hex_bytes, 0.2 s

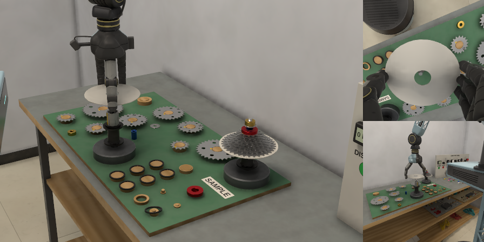R -188 530 1341, 0 100 2, -13 -2 99, 139, tips 0 -83 177, 30 78 178, 0 78 178, -30 79 178. Camera 740, 0 42 91, 100 -1 0

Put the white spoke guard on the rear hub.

8197BF8A6800800800304800800800800800800800800800800800800
